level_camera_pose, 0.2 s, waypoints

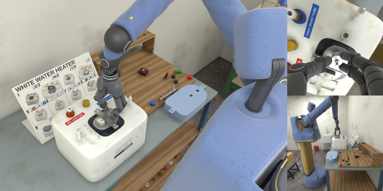R -86 856 782, -2 100 -2, 91 1 -41, 16, tips 0 -19 175, 15 20 177, -15 20 177. Base. Camera 1113, 5 70 71, 100 -7 0
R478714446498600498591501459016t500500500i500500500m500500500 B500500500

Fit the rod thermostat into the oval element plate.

R479717445499600498591501459002t500535480i500472488m500472488 B500499500
